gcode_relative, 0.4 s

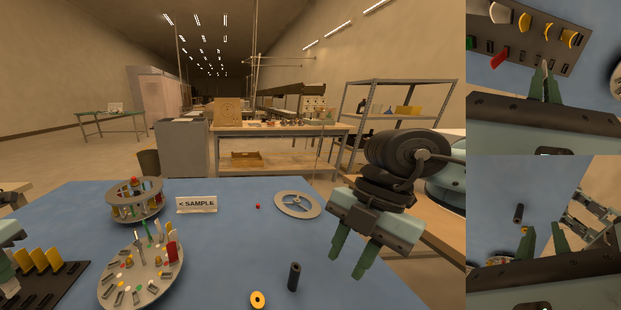R 413 -217 155, -12 24 -96, -87 -49 -1, 28. L 458 456 93, 0 1 -100, 7 -100 -1, 5. Base. Camera 228 -4 433, 94 -4 -35, -5 -100 0

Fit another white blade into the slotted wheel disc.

T2 G91 G1 X39.5 Y-76.4 Z17.2 A0.1 B0.0 C22.3 S0.3
